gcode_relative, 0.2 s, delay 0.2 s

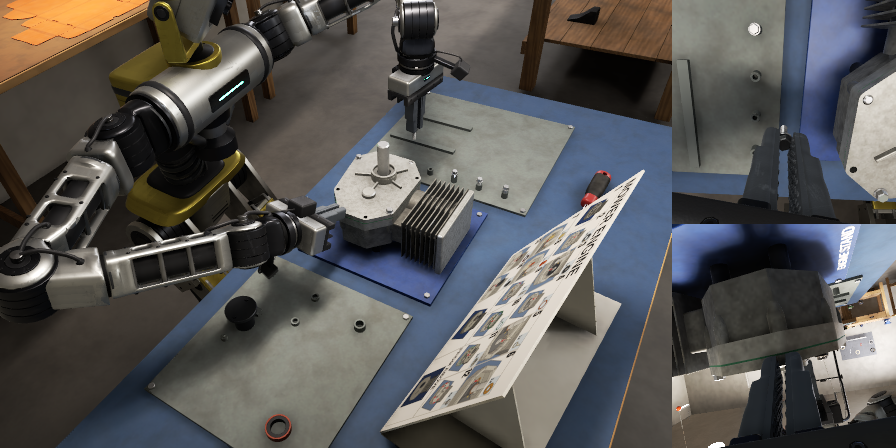R 378 -89 934, 18 91 -37, -98 20 0, 5. L 413 170 969, 0 0 -100, -23 -97 0, 9. Base. Camera 770 -687 1577, -40 61 -68, 87 49 -7

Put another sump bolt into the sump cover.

T1 G91 G1 X0.0 Y0.0 Z0.0 A0.0 B0.0 C0.0 S7.5
T2 G91 G1 X-10.1 Y-13.7 Z2.9 A-0.4 B-0.1 C19.2 S0.0
